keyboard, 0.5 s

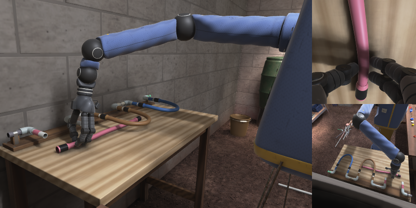R -295 368 868, -11 97 -22, 79 -5 -61, 18, tips 0 -21 176, 15 19 179, -15 19 178. Base. Camera 395, 1 24 97, 100 -4 0

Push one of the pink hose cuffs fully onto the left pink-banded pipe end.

> r7 z33 thumb 0 -22 2 index 0 22 1 middle 0 22 2
